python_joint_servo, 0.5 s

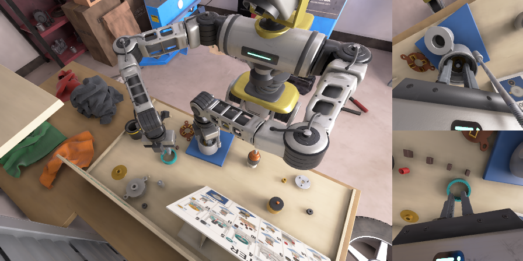R joints 89 45 -102 102 87 -78 26, 442 -194 906, 0 0 -100, -52 86 0, 16. L joints 89 1 -99 100 -92 81 -116, 322 -74 924, 0 0 -100, 58 82 0, 26. Torso joints 431. Base. Camera 628 167 1586, -40 -38 -83, -55 83 -11
right.servo_j([1.559, 0.787, -1.788, 1.782, 1.514, -1.354, 0.459])
right.gripper.move(0.016)
left.servo_j([1.559, 0.024, -1.730, 1.751, -1.609, 1.419, -2.025])
left.gripper.move(0.026)
torso.move(0.431)
base.move(0.000, 0.000, 0.000)

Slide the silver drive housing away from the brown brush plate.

right.servo_j([1.559, 0.788, -1.788, 1.787, 1.512, -1.354, 0.463])
left.servo_j([1.566, 0.031, -1.723, 1.762, -1.603, 1.424, -2.022])
left.gripper.move(0.052)
